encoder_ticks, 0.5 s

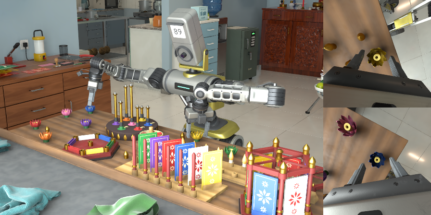R joints 143 96 -120 119 -95 108 -111, 327 -452 66, 14 -15 -98, -73 -68 0, 70. L joints 121 72 -109 136 -65 84 -59, 273 214 33, -11 -18 -98, -85 53 0, 70. Torso joints 223. Base. Camera 1665 1308 680, -70 -66 -29, -68 73 -1
3670,3139,685,3403,970,3277,783,70,3429,2866,807,3599,1305,3008,1372,70,223,0,0,2048

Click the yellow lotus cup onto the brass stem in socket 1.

3670,3139,685,3403,969,3276,782,70,3427,2863,807,3602,1298,3007,1378,30,223,0,0,2048
